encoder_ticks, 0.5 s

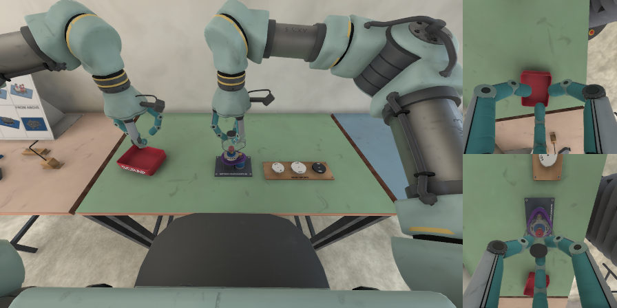R joints 110 13 -90 96 -108 113 77, 445 4 151, 0 0 -100, -87 50 0, 21, tips 0 -20 146, 15 9 146, -15 10 146. L joints 116 51 -98 112 -110 117 -140, 432 253 151, 0 0 -100, -95 -31 0, 30, tips 0 23 133, 20 -12 133, -20 -12 133. Torso joints 261. Base. Head 0 48. Camera 104 2 454, 66 0 -75, 1 -100 0
3294,2195,1028,3145,817,3337,2919,21,0,-20,146,15,9,146,-15,10,146,3367,2625,937,3325,801,3382,458,30,0,23,133,20,-12,133,-20,-12,133,261,0,0,2048,2053,2596

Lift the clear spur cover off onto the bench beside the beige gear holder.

3293,2213,1021,3146,816,3335,2902,6,0,-1,136,-7,-4,132,7,-7,130,3367,2625,937,3325,801,3382,458,30,0,23,133,20,-12,133,-20,-12,133,261,0,0,2048,2053,2596
